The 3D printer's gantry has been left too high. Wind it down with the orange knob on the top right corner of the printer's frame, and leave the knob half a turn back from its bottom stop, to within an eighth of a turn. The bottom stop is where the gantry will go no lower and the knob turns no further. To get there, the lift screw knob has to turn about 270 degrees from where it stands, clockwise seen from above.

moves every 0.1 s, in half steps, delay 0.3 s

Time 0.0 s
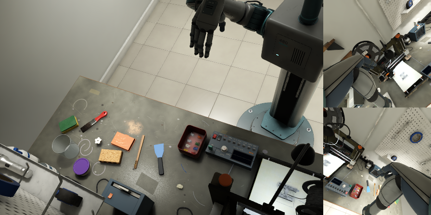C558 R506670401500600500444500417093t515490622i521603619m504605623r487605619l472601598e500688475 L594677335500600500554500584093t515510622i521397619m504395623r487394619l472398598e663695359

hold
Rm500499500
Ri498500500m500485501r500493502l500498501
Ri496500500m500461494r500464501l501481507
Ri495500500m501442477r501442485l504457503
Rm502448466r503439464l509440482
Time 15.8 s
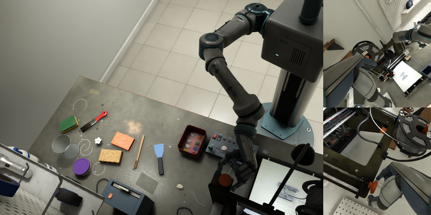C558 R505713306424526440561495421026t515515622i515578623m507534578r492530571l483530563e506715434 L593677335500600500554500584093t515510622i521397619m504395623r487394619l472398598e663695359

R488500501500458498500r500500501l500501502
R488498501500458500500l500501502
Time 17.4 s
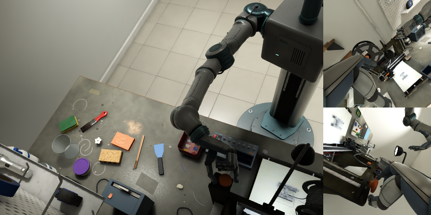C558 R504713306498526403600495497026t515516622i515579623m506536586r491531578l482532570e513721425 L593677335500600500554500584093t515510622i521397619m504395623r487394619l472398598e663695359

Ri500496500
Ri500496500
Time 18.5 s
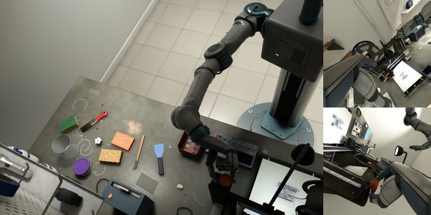C558 R504713306497526403600495495016t514522622i515570623m506536586r491531578l482532570e512723426 L593677335500600500554500584093t515510622i521397619m504395623r487394619l472398598e663695359

R504502502500528500500t504520494i503480495m500498496r500499496l502500496
R504504502500530500500t504522493i503478494m500499496r500499496l501499496
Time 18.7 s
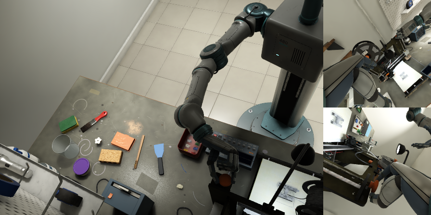C558 R504713306490526404599495488014t514523622i515568623m506535584r491531576l482531567e508725429 L594677335500600500554500584093t515510622i521397619m504395623r487394619l472398598e664695359

R504504502500532500500t505524492i504476493m500499496r500499496l501499496e474482534
R506504502500534500500t505526491i504475493m500499496r500499496l500500497
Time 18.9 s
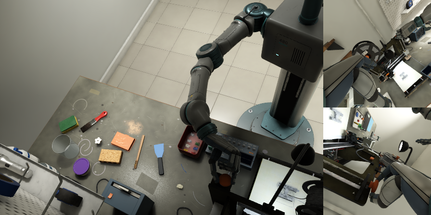C558 R504713306480526406598496478013t513523622i515568623m506534582r492530574l483531565e504728433 L593677335500600500554500584093t515510622i521397619m504395623r487394619l472398598e664695359

R506504500500536500500m500499496r500499496
R506504500502536498500m500499496r500499496l500500498
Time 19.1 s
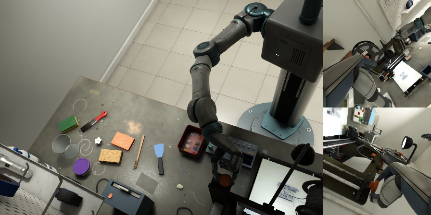C558 R504713306467526409593496464012t513523622i515567623m507533579r492529571l484530561e500726437 L594677335500600500554500584093t515510622i521397619m504395623r487394619l472398598e664695359

R506506500502536498500m500499496r500500496l500500498e510452503
R508506499502536500500e514476493
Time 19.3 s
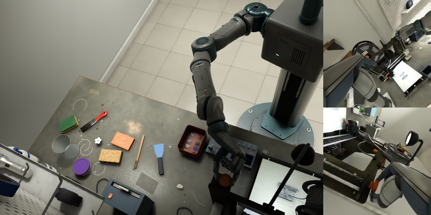C558 R504713306455525414588495452011t513524622i515567623m507532576r492529569l484530559e499721440 L593677335500600500554500584093t515510622i521397619m504395623r487394619l472398598e664695359

R508504499502536500500m500500497r500500497l500501499
R508504497500536500500
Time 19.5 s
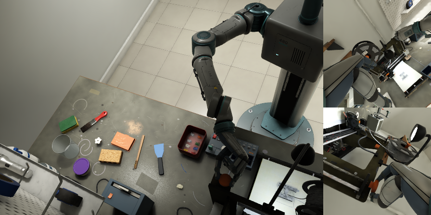C558 R504713306447526419583495444011t513524621i515568623m507532574r492528568l484530558e499718440 L593677335500600500554500584093t515510622i521397619m504395623r487394619l472398598e664695359

R508504497500536500500t507524492m500501498r500500497
R508504497500536500500
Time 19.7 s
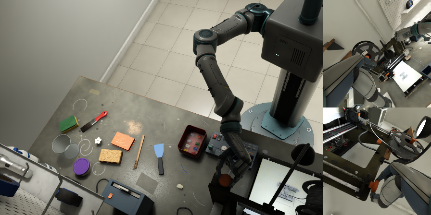C558 R504713306437526427575495434010t512524621i515568623m507532573r492529566l483530557e501715440 L593677335500600500554500584093t515510622i521397619m504395623r487394619l472398598e663695359

R508504497500536500500
R508504497502534500500
